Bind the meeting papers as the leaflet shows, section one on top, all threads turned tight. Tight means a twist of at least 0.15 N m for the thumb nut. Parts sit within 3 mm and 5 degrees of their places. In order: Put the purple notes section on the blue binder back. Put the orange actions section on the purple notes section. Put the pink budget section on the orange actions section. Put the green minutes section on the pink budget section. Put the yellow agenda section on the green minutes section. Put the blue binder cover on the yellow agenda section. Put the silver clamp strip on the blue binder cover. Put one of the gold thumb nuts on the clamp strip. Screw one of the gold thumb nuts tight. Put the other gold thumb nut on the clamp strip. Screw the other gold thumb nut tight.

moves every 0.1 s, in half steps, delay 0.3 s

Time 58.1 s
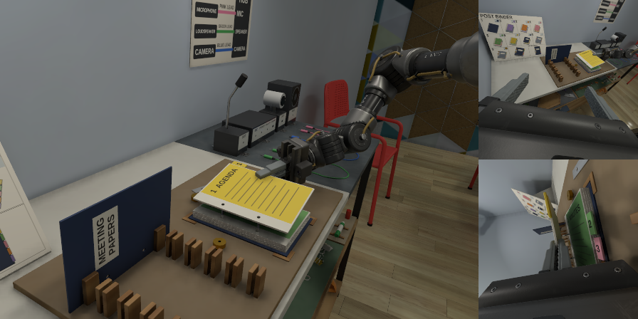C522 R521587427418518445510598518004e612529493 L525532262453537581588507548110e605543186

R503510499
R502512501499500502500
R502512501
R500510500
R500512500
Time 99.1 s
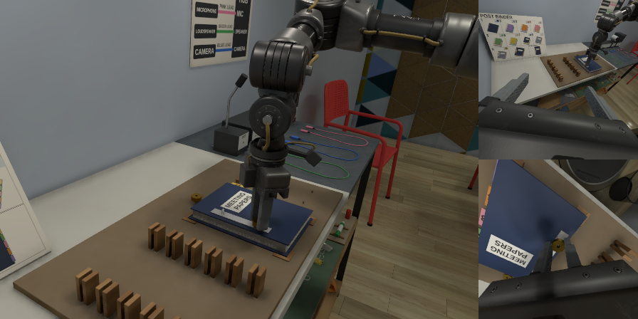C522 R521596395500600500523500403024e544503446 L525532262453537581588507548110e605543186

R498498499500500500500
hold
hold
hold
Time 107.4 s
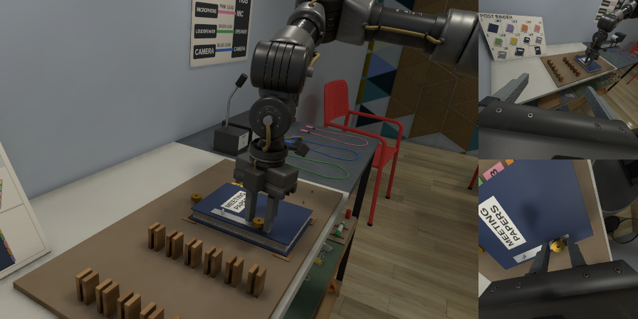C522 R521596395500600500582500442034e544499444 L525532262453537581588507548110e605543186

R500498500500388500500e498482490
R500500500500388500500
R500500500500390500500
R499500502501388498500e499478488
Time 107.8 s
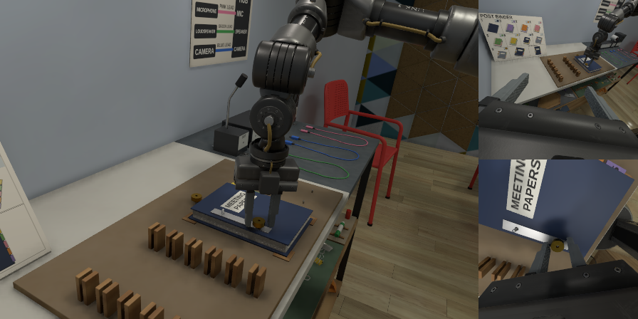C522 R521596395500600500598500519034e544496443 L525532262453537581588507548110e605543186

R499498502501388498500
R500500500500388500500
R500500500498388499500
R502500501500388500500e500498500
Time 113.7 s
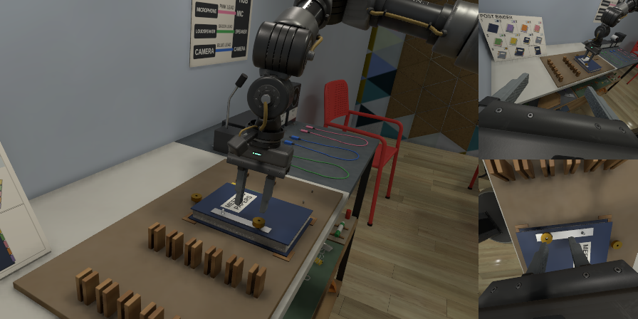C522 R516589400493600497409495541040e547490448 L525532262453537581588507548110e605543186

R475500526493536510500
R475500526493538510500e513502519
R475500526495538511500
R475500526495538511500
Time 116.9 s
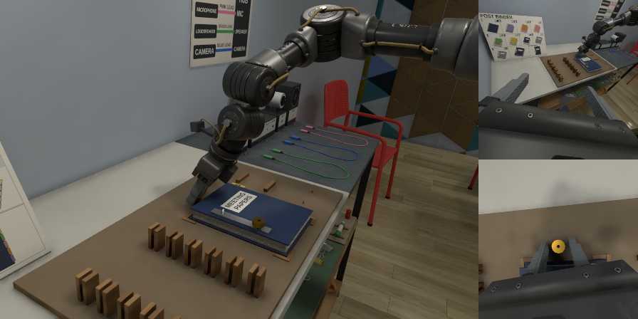C522 R487603430460590516536500593040e551509457 L525532262453537581588507548110e605543186

hold
R500496500
R501478498
R503456493500498500500
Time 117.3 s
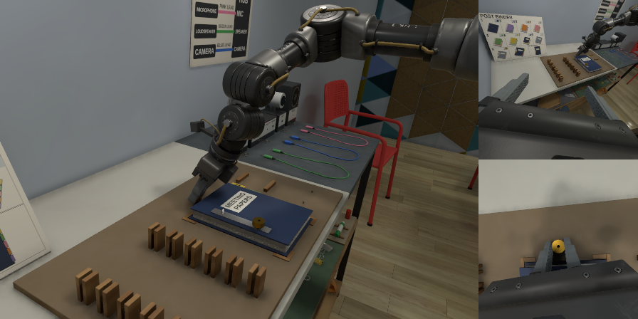C522 R487603430460590516536500593023e551509457 L525532262453537581588507548110e605543186

R510436483500492500500
R519426469500486500500
R534446447500478500500e504454500
R546474427500472500500e497474492
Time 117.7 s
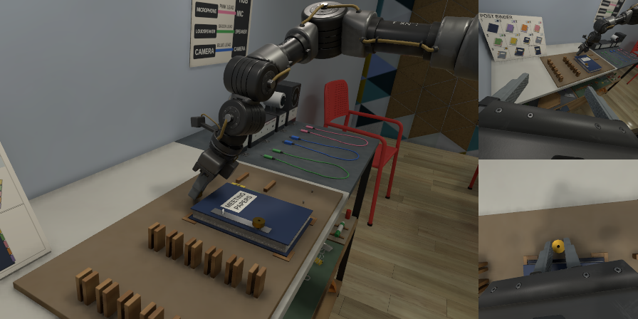C522 R487599429459590515535500594023e552507458 L525532262453537581588507548110e605543186

R553494417500468500500e493488488
R552502418501468498500e491498487
R538514438500476500500e489508486
R524524463498484499500
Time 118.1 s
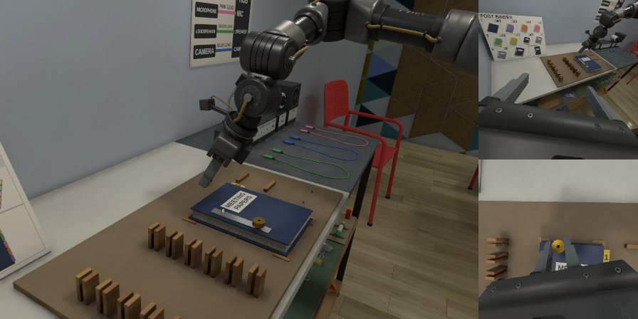C522 R494588419457590509521500598023e553498458 L525532262453537581588507548110e605543186

R510520485
hold
R500500500
hold
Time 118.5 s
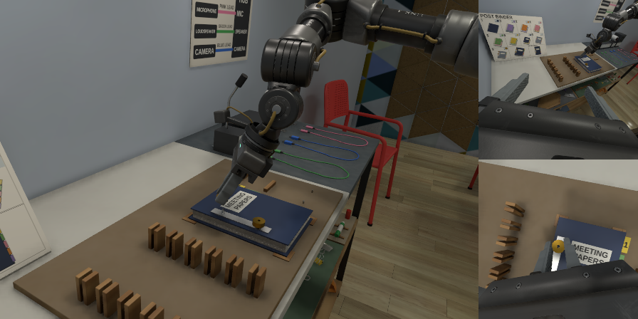C522 R502591406456590502504500600023e551500456 L525532262453537581588507548110e605543186

hold
R500502500
R500508500
R500512500
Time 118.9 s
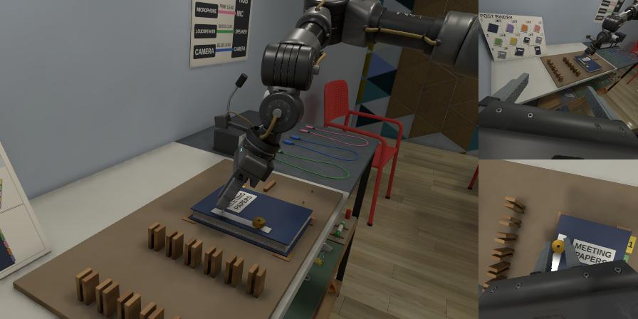C522 R502592405456590501503500600023e551500456 L525532262453537581588507548110e605543186

R500512500
R502512501
R502510501
R500508500
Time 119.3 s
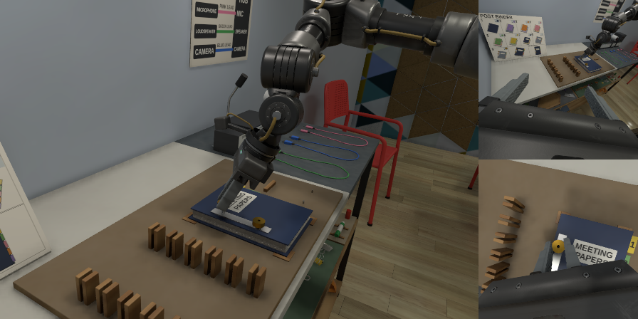C522 R502593405457590501503500600023e550501455 L525532262453537581588507548110e605543186

hold
R500500500
hold
hold
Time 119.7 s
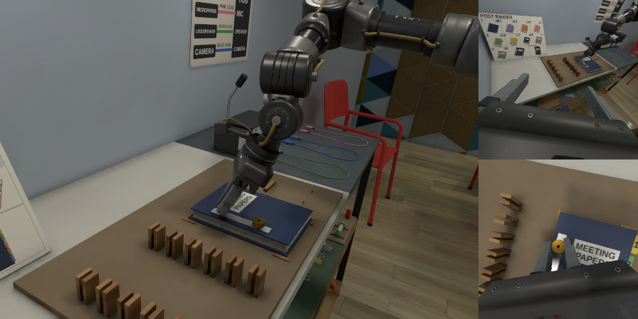C522 R502595405456590501503500600023e550503455 L525532262453537581588507548110e605543186

R500500500500500500513
hold
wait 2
R500500500500500496500
R502502501499500484500
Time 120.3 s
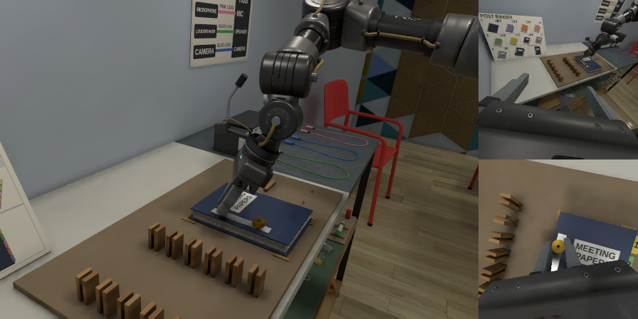C522 R502595405456590501503500600031e550503455 L525532262453537581588507548110e605543186

R502502501499500473500
R503502499499500469500
R503500499499500469500
R503500499499500469500
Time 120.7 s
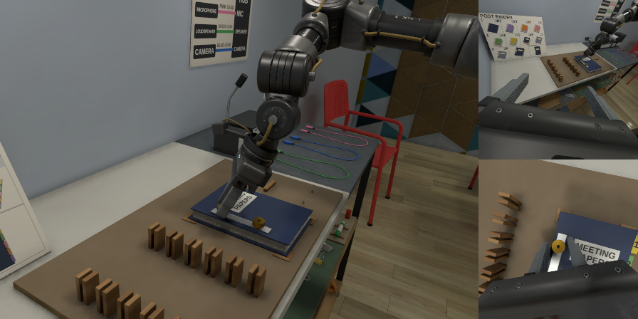C522 R502595405461592501503500600036e550503455 L525532262453537581588507548110e605543186

R504500502499500469500
R504498500499500469500
R503498499501484474500
R501498498502444486500
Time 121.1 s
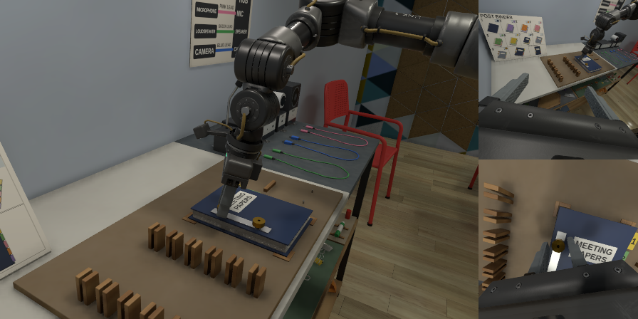C522 R503596405482598500503500600036e547501449 L525532262453537581588507548110e605543186

R502500501500410496500e494480484
R501500503500394500500
R502500501500392500500
R500500500500390500500
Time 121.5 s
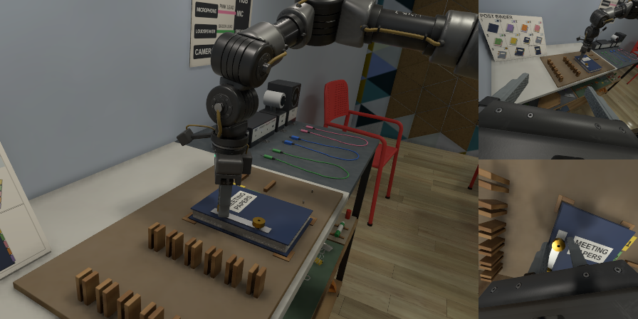C522 R503596405500600500486500599036e543500443 L525532262453537581588507548110e605543186

R500498500500392500500
R500500500498392499500
R500500500498392499500e500490496
R500500500500392500500e500500500
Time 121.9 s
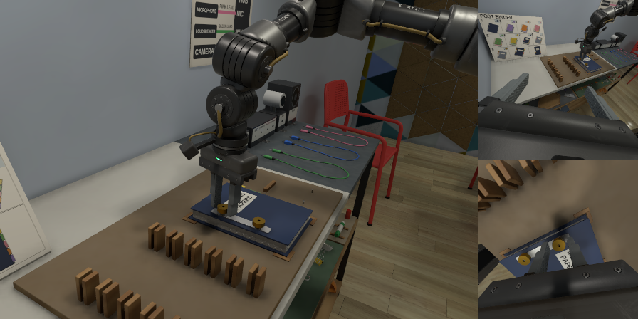C522 R504596405500600500427500568036e543495440 L525532262453537581588507548110e605543186

R499500502500392500500
R500500500500392500500
R500498500500408500465
R502498501500442500500
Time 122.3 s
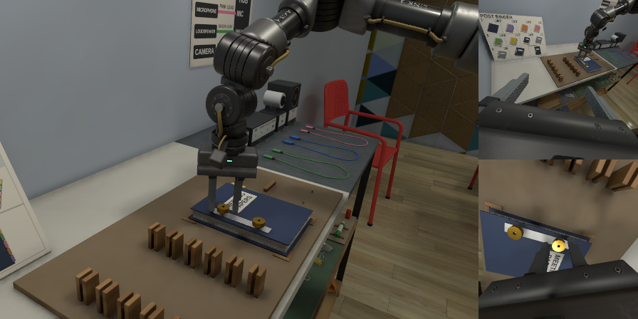C522 R503596405500600500400500497036e543493439 L525532262453537581588507548110e605543186

R502500501500474500500
hold
hold
hold
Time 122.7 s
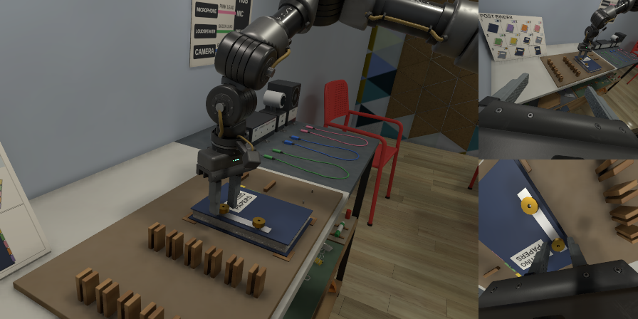C522 R503595405500600500427500431035e542490437 L525532262453537581588507548110e605543186

hold
R500500500500546500500
R500500500500590500500
R500500500500610500500
R502500501500610500500
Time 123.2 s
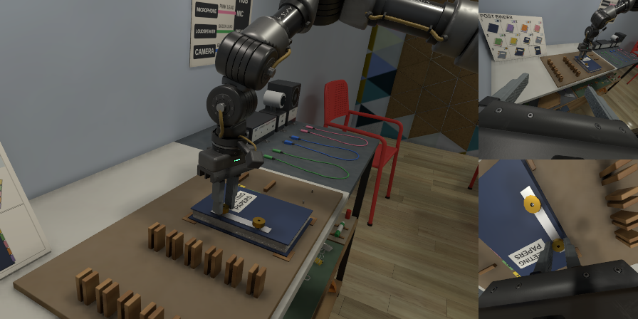C522 R503596405500600500430500429023e542489437 L525532262453537581588507548110e605543186

R502500501500612500500
R502500501500612500500
R502500501500612500500
R502502501500610500500
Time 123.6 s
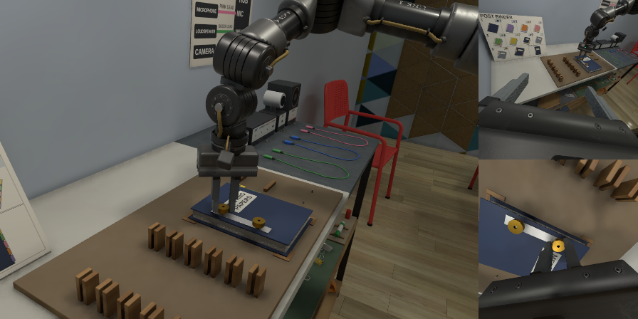C522 R503596405500600500400500491023e543494440 L525532262453537581588507548110e605543186

R502502501500610500500
R502502501500612500500
R504502502500610500500e501508503
R504502500500610500500
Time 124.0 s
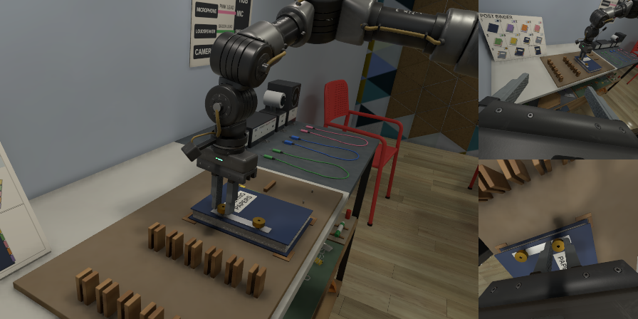C522 R503596405500600500425500566023e543500443 L525532262453537581588507548110e605543186

R504502500500612500500e501498503
R504502500500612500500e500496500
R503502499500610500500
R503502499501610498500e499498497
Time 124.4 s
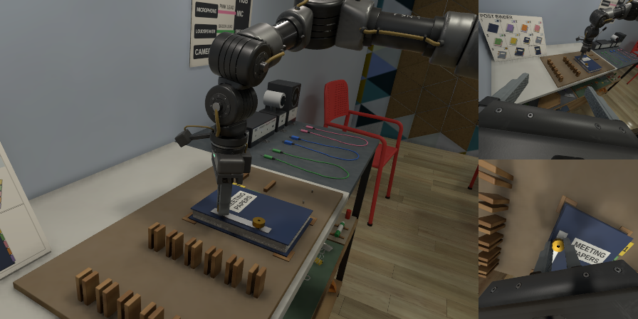C522 R503596405500600500495500600023e543503444 L525532262453537581588507548110e605543186

R503502499501612498500
R503502499500610500500e499496497
R503502499500612500500
R503502499500610500500e499498497
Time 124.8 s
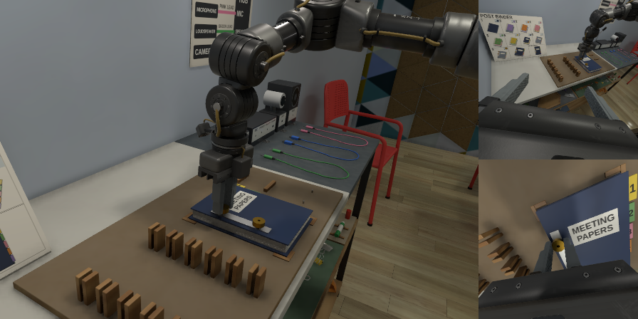C522 R503596405499600500561501579023e543502444 L525532262453537581588507548110e605543186

R503502499500610500500e499498497
R503502499500610500500e499498497
R501502498500612500500e500500500
R501502498500612500500e500498500
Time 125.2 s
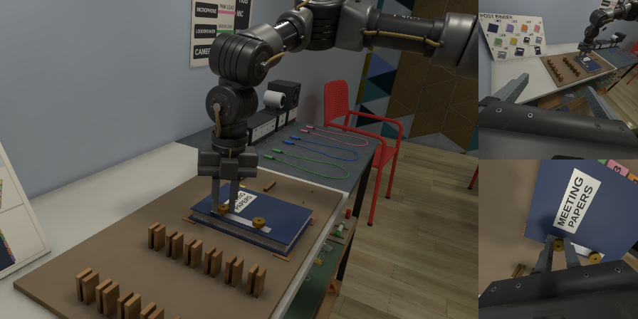C522 R503596405500600500600500501023e543503444 L525532262453537581588507548110e605543186

R501502498500612500500e499500497
R501502498500610500500e500506504
R501502498500610500500e500504504
R501502498499604502512
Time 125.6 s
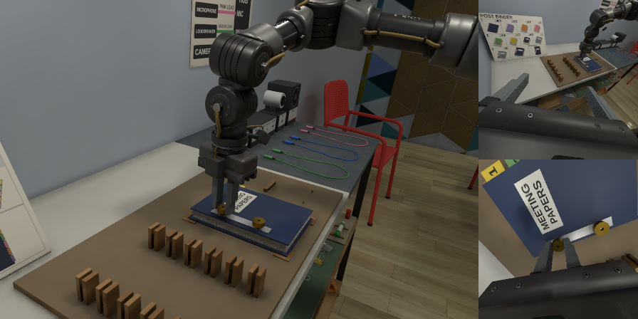C522 R503596405500600500570500429023e543502443 L525532262453537581588507548110e605544186

R500502500499570502500e502508501
R500502500500534500500
hold
hold
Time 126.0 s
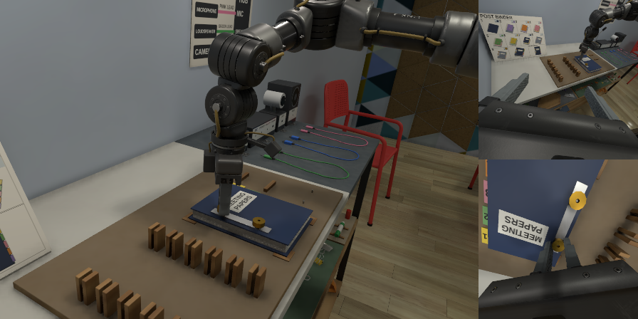C522 R503596405500600500499500400026e543503444 L525532262453537581588507548110e605543186

hold
hold
hold
hold
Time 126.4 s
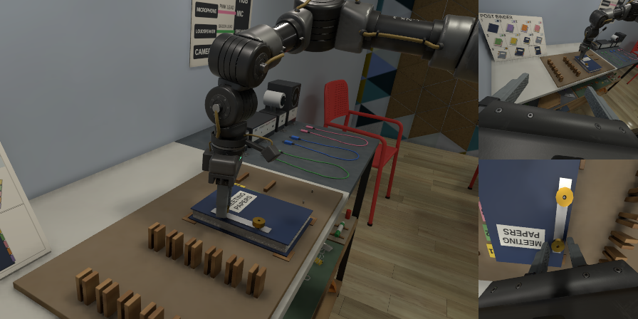C522 R503596405500600500484500401035e543504444 L525532262453537581588507548110e604544186

hold
R500500500500456500500
R500500500500412500500
R500498500500390500500e499476493
R500498500500388500500
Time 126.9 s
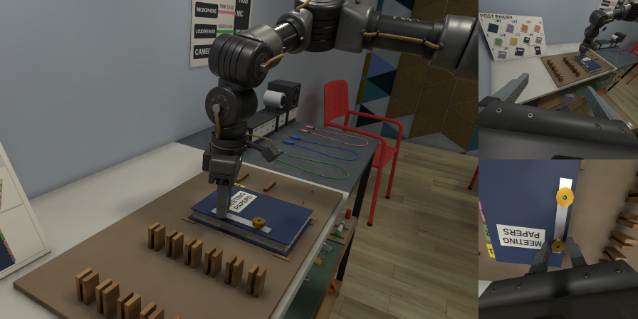C522 R503596405500600500485500401035e543504444 L525532262453537581588507548110e604544186

R500500500500388500500
R500500500500388500500e497476488
R501500503500390500500
R499498502500388500500e498472486
